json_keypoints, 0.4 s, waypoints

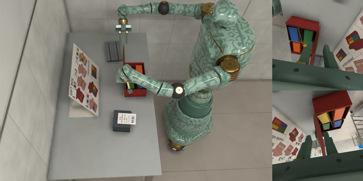R 604 -207 1066, 0 71 -71, -100 1 1, 30. L 606 175 1094, -1 -34 -94, 100 -1 -1, 29. Base. Camera 671 1080 2352, -8 -56 -83, -100 7 5
{"right": {"points": [604.5, -291.4, 1150.4, 629.3, -206.7, 1065.3, 579.0, -206.5, 1065.8]}, "left": {"points": [608.1, 215.3, 1207.2, 630.9, 174.7, 1093.9, 582.0, 175.1, 1094.5]}, "base": [0.0, 0.0, 0.000]}

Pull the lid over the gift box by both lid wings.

{"right": {"points": [606.5, -262.0, 1121.7, 626.3, -177.4, 1036.5, 586.1, -177.4, 1036.7]}, "left": {"points": [610.8, 196.4, 1174.9, 631.4, 157.1, 1061.2, 586.6, 157.1, 1061.9]}}
